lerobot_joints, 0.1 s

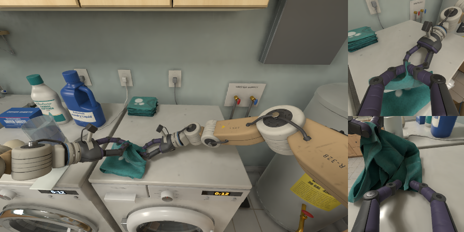R joints 86 9 -129 62 14 23 -170, 524 56 20, 17 87 -46, 96 -25 -12, 16, tips 0 -17 146, 0 15 146. L joints 38 33 -22 114 -65 -24 160, 490 115 111, 56 -69 -46, -78 -63 0, 0, tips 0 10 144, 0 -7 144. Torso joints 455. Base. Head -9 36. Camera 113 -12 490, 80 -12 -58, -15 -99 0
{"right_j1.pos": 86.4, "right_j2.pos": 9.5, "right_j3.pos": -128.5, "right_j4.pos": 62.0, "right_j5.pos": 13.6, "right_j6.pos": 23.5, "right_j7.pos": -170.1, "right_grip.pos": 12, "right_thumb_x.pos": 0.0, "right_thumb_y.pos": -16.9, "right_thumb_z.pos": 146.2, "right_index_x.pos": 0.0, "right_index_y.pos": 15.4, "right_index_z.pos": 146.3, "left_j1.pos": 38.4, "left_j2.pos": 33.3, "left_j3.pos": -22.0, "left_j4.pos": 114.0, "left_j5.pos": -64.6, "left_j6.pos": -23.8, "left_j7.pos": 160.3, "left_grip.pos": 0, "left_thumb_x.pos": 0.0, "left_thumb_y.pos": 9.6, "left_thumb_z.pos": 144.5, "left_index_x.pos": 0.0, "left_index_y.pos": -7.3, "left_index_z.pos": 143.9, "t1.pos": 454.8, "forward.pos": 0.0, "left.pos": 0.0, "turn_left.pos": 0.0, "pan.pos": -8.6, "tilt.pos": 35.5}

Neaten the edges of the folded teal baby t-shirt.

{"right_j1.pos": 86.7, "right_j2.pos": 9.6, "right_j3.pos": -128.6, "right_j4.pos": 63.2, "right_j5.pos": 13.5, "right_j6.pos": 22.6, "right_j7.pos": -170.2, "right_grip.pos": 17, "right_thumb_x.pos": 0.0, "right_thumb_y.pos": -19.9, "right_thumb_z.pos": 146.3, "right_index_x.pos": 0.0, "right_index_y.pos": 18.3, "right_index_z.pos": 146.8, "left_j1.pos": 38.4, "left_j2.pos": 33.3, "left_j3.pos": -22.0, "left_j4.pos": 114.0, "left_j5.pos": -64.6, "left_j6.pos": -23.8, "left_j7.pos": 160.3, "left_grip.pos": 0, "left_thumb_x.pos": 0.0, "left_thumb_y.pos": -6.1, "left_thumb_z.pos": 136.4, "left_index_x.pos": 0.0, "left_index_y.pos": 13.9, "left_index_z.pos": 132.6, "t1.pos": 454.8, "forward.pos": 0.0, "left.pos": 0.0, "turn_left.pos": 0.0, "pan.pos": -8.7, "tilt.pos": 35.5}
